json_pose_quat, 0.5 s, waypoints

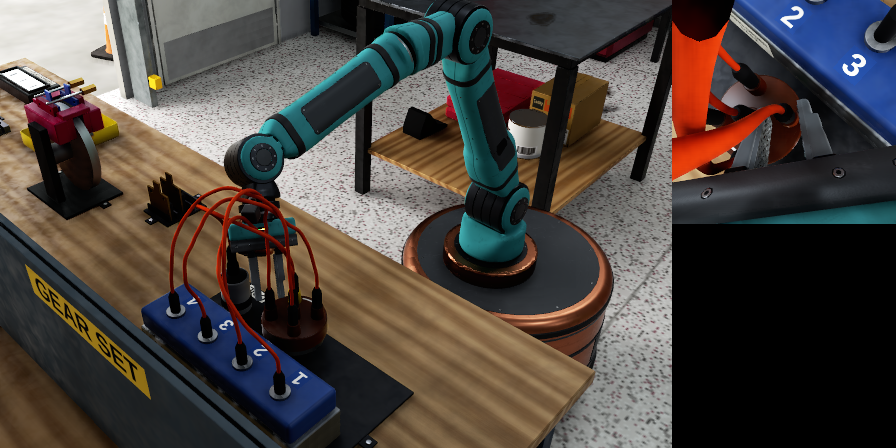R 824 433 132, 11 58 -80, 98 -19 0, 27. Camera 1065 1336 929, -30 -76 -58, -93 38 -1
{"arm": {"position": [0.824, 0.433, 0.132], "rotation": [0.199, -0.732, -0.605, -0.242], "gripper": 0.027}}

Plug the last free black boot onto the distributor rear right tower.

{"arm": {"position": [0.819, 0.415, 0.137], "rotation": [0.202, -0.730, -0.604, -0.246]}}
